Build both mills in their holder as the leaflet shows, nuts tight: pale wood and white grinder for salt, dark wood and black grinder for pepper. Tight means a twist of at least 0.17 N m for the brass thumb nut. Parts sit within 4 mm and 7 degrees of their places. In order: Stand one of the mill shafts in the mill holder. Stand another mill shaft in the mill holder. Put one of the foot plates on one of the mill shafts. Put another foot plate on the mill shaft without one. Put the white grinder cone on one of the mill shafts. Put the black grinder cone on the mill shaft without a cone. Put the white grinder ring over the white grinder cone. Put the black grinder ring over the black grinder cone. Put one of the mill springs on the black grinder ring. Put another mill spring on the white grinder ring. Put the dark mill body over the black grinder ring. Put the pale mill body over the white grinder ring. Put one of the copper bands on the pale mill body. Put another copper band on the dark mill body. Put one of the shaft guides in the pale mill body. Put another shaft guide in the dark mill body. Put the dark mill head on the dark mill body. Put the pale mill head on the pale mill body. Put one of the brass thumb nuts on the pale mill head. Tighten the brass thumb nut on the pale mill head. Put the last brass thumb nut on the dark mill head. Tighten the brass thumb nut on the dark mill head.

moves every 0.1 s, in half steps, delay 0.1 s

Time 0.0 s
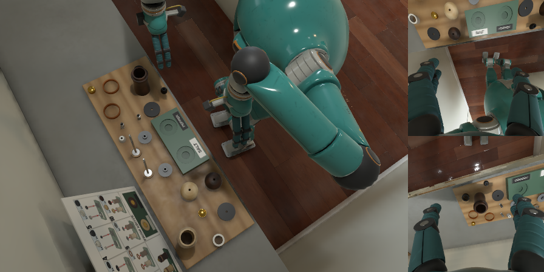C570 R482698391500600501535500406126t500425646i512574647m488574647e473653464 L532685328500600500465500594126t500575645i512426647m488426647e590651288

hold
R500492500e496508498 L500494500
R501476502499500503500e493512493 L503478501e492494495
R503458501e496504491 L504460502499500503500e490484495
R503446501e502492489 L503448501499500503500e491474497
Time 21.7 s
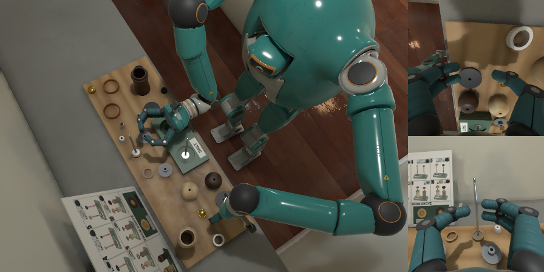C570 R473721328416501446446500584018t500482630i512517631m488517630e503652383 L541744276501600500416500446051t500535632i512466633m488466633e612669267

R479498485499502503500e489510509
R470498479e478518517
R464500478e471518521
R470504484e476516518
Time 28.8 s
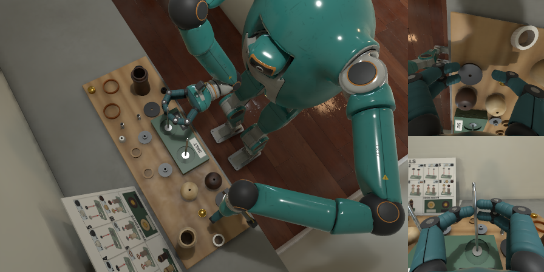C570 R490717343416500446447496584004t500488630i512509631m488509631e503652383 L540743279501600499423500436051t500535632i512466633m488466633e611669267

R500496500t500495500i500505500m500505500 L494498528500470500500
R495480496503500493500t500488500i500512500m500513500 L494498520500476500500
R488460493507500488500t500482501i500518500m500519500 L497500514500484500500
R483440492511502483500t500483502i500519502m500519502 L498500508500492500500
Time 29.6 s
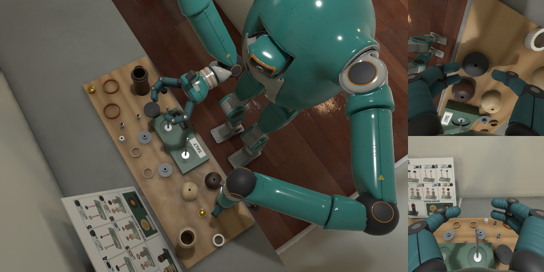C570 R484697340418525449447496585051t500465632i512533633m488534633e498624400 L539743285500600499440499420051t500535632i512466633m488466633e609670267

R487436509518508469500
R486446523518514469500
R486460533515518471500
R488490536512520471500
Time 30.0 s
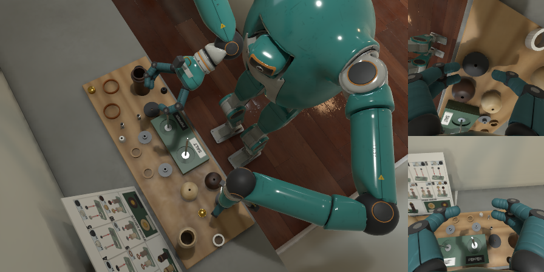C570 R482687343421546460453497588052t500465632i512533633m488534633e497612413 L539743285500600499440499420051t500535632i512466633m488466633e609670267

R488520536510522472500
R487542532510524472500
R490550525510524472500
R491552520509524473500
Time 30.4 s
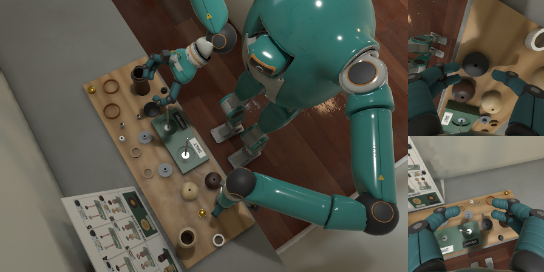C570 R480694352429568479470498595052t500465632i512533633m488534633e493613419 L539743285500600499440499420051t500535632i512466633m488466633e609670267

R492554517506524472500
R492556517505526471500
R494556516505526471500
R494556513503524472500
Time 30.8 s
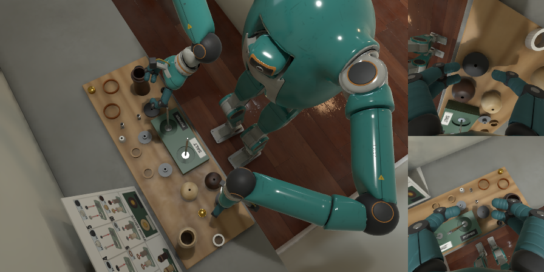C570 R478705356441580493486498599052t500465632i512533633m488534633e489618419 L539743285500600499440499420051t500535632i512466633m488466633e609670267

R493558512500524471500
R493558512499524472500e477538505
R493558512499524472500e478538507
R495558510498524471500e476542511
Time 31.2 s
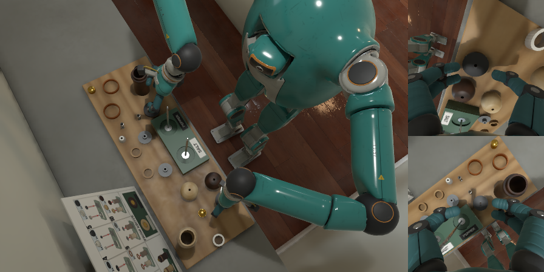C570 R478718358459591503504499600052t500465632i512533633m488534633e484627419 L539743285500600499440499420051t500535632i512466633m488466633e609670267

R494560509496524472500
R494558509494522473500
R494558509493524471500
R495558508491524472500
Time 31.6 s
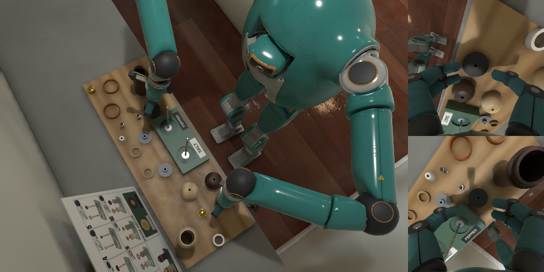C570 R477731361481598505522499597052t500465632i512533633m488534633e478637422 L539743285500600499440499420051t500535632i512466633m488466633e609670267

R494556506491522475500
R496544505492516481500
R499530503494512487500e492522510
R500514500496506493500
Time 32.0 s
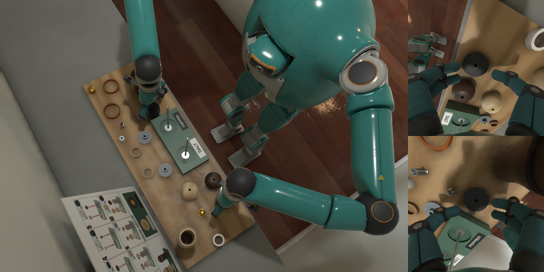C570 R477742362498600501536499593052t500465632i512533633m488534633e474648427 L539743285500600499440499420051t500535632i512466633m488466633e609670267

hold
R498500501500500500500
hold
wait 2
L500518500
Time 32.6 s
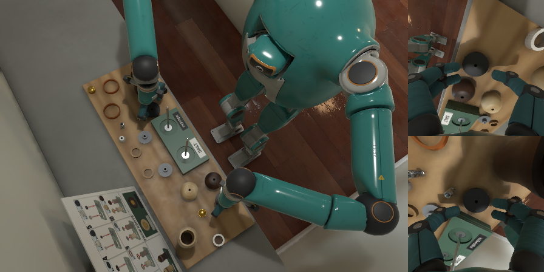C570 R477743362500600500538500592052t500465632i512533633m488534633e474649427 L539743285500600499440499420051t500535632i512466633m488466633e609670267

L500536500503500501500
L502538499
L502530499
L500518500
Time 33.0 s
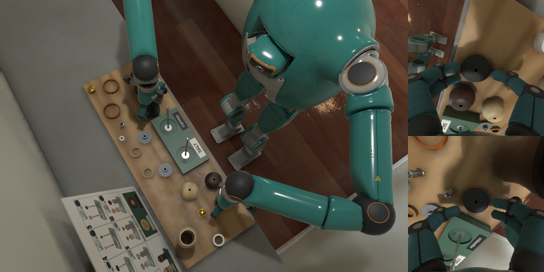C570 R477743362500600500538500592052t500465632i512533633m488534633e474649427 L539750285500600500440500420051t500535632i512466633m488466633e608674268

hold
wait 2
Lt500495498i500505498
hold
Lt500500499
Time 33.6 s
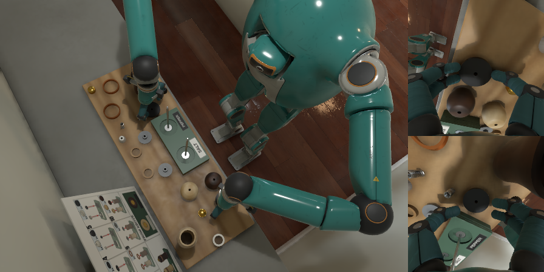C570 R477743362500600500538500592052t500465632i512533633m488534633e474649427 L539751285500600500440500420049t500533631i512468632m488466633e608674268

Lt500499500i500501500m500503500
Lt500497499i500502500m500504499
Lt500494499i500503500m500505499
hold
Li500504499m500505499
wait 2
L500490500
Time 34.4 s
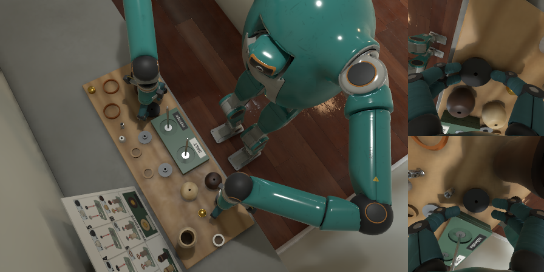C570 R477743362500600500538500592052t500465632i512533633m488534633e474649427 L539751285500600500440500420048t500533631i512468632m488467632e608674268

L500476500
L498454501
L497438502
L494418506
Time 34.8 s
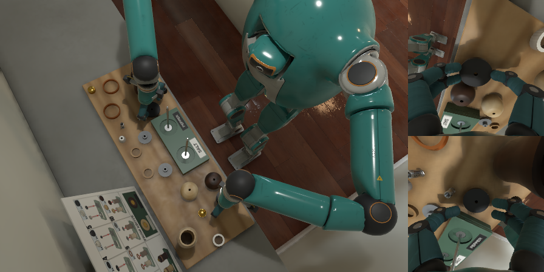C570 R477743362500600500538500592052t500465632i512533633m488534633e474649427 L538742285500600500440500420048t500533631i512469632m488467632e609670267

L489402512e493452500
L484396520500494500500
L479396526500490500500
L470400534500488500500
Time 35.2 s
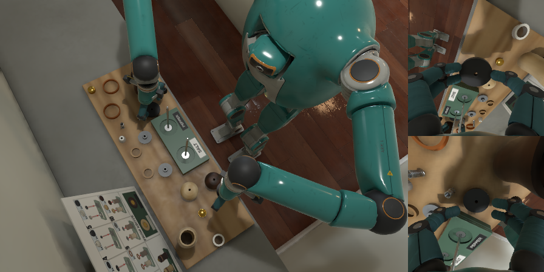C570 R477743362500600500538500592052t500465632i512533633m488534633e474649427 L535720289499600499443499418048t500533631i512469632m488467632e606660268

L462406541502486499500
L453416552502486499500
R500500500 L445430562500488500500
L437450572500490500500
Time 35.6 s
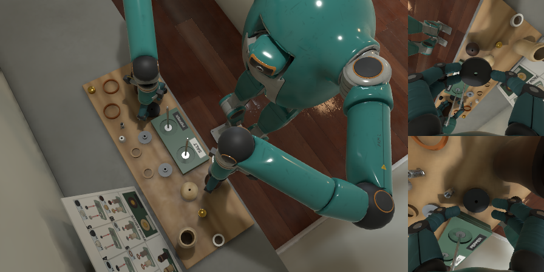C570 R477743362500600500538500592052t500465632i512533633m488534633e474649427 L526703298499600500451500413048t500533631i512469632m488467632e597656270

L432472578500492500500
L435500573
L442516564
L460520545
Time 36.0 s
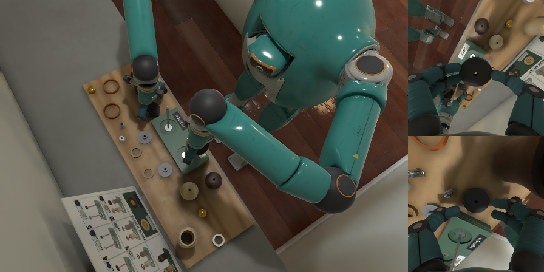C570 R477743362500600500538500592052t500465632i512533633m488534633e474649427 L512699314500600500455500411048t500533631i512469632m488467632e577654277

L477518527
L490510511
L497504502
hold
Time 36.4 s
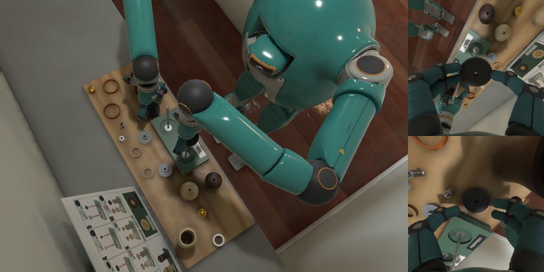C570 R477743362500600500538500592052t500465632i512533633m488534633e474649427 L507702319499600500455500411048t500533631i512469632m488467632e570656281

hold
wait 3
R502518499 L500510500
R502534499500502500500 L498518501
R502538499 L498520501
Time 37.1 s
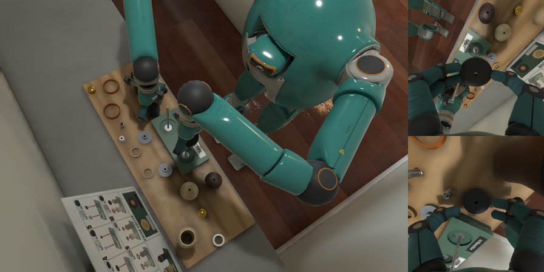C570 R477746362500600500538500592052t500465632i512533633m488534633e474650427 L507704319499600500455499411048t500533631i512469632m488467632e570656281

R499528498500500500500 L498520501
R500516500 L500524500
L500532500
L500552500
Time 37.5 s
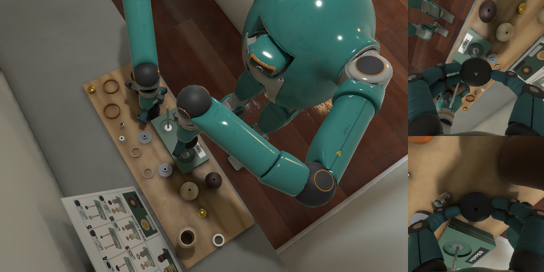C570 R477751362500600501539499592052t500465632i512534633m488534633e473654425 L507709319499600500454499411048t500533631i512469632m488467632e570659281

L500570500
L502568499
Ri500500501 L500554500
L500538500
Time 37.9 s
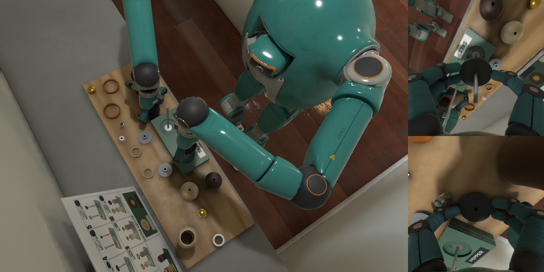C570 R477751362500600501539499592052t500465632i512534633m488534633e473654425 L507723319499600500454500411048t500533631i512469632m488467632e570667280

L500526500e502506499
L500512500
hold
hold
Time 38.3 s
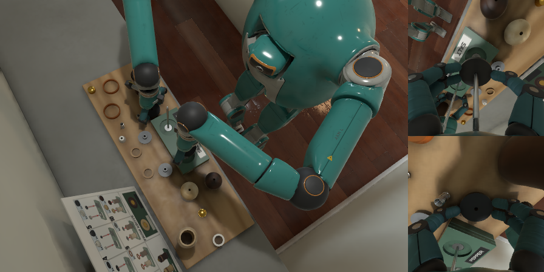C570 R477751362500600501539499592052t500465632i512534633m488534633e473654425 L507727319499600500454500411048t500533631i512469632m488467632e570668280

Rt500505497m500495497 L499500498t500497499i500502499m500502499
L499502498t500501500i500501500m500501500
Rt500500499 L500502500t500501502i500498502m500498502
Rt500500501i500498500m500501501 Lt500502504i500497505m500497505
Rt500502501i500496499m500499501 Li500497505
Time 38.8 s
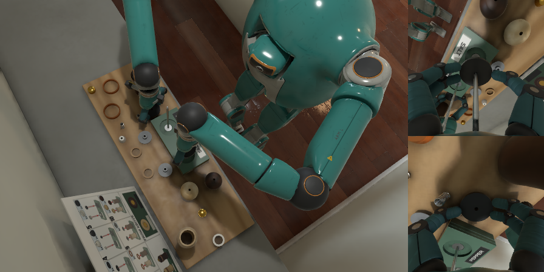C570 R477751362500600501539499592049t500466630i512534634m488531631e473654425 L507727319499600500454500411051t500535632i512467633m488466634e571668280

Lt500502502i500498503m500498503
Rt500503499m500498499 Li500498501
Rt500504499m500498499
Ri500496499m500497499
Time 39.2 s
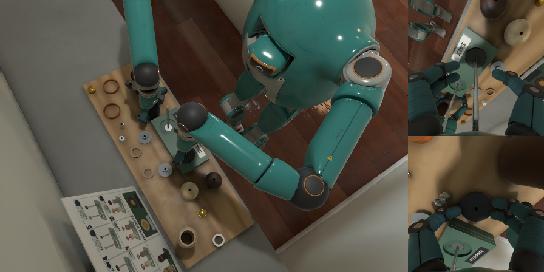C570 R477751362500600500539500592048t500467631i512533633m488531632e473654425 L507727319499600500454500411055t500537636i512464637m488463637e570668280

Rt500505499i500495498 Lt500501501
R500500500 L500496500
R500490500 L500482500
R500478500500502500500 L502464499501500502500
R500462500500510500500e503470505 L514458488506504506500
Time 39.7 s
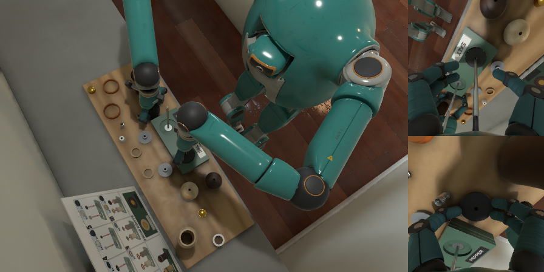C570 R477749362500600500539500592047t500468631i512533633m488531631e473653426 L507724319499600500454499411057t500538637i512464637m488463637e571666280

R500448500500520500500t500505497i500495498m500497498 L526462474512508511500
R501430497500528500500 L535482451520512516500
R502420496500532500500 L536504431525514520500
R502414496502536499500e510448512 L519520423528516520500
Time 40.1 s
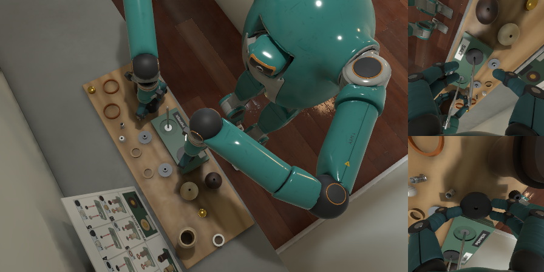C570 R477739361500600500551500586046t500468631i512532632m488530631e474646428 L512718314492599509450503414057t500538637i512464637m488463637e582665274

R504410495501538497500e514446510 L496526421528516517500
R507410493499540498500e515448509 L470530429528514517500
R508410490500538500500e518452505 L455528441525512517500
R512414485502538499500e520456494 L458524461520510513500
